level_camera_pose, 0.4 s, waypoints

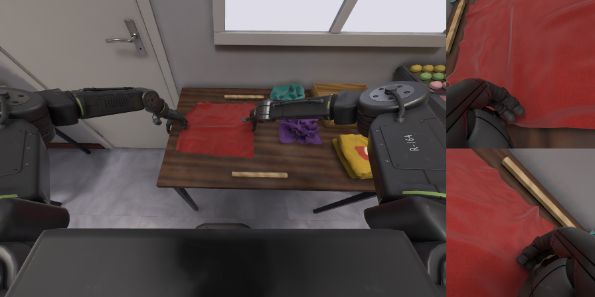R 144 558 487, 0 100 -1, -1 1 100, 59, tips 12 4 104, 17 74 105, 4 76 106, -10 75 102, -23 76 91. L -215 540 439, -19 97 -12, -83 -23 -52, 59, tips 12 -4 105, 18 -75 105, 3 -76 105, -11 -75 102, -23 -76 91. Base. Head 0 58. Camera 1333, 0 85 53, 100 0 0
R536639372500600499499501600059t500500500i500500500m500500500r500500500l500500500 L446635360481597488417477448059t500500500i500500500m500500500r500500500l500500500 B500500500 E500500

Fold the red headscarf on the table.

R536637372499600499500501600058m499499499 L448629367491599491435487425059l499500500
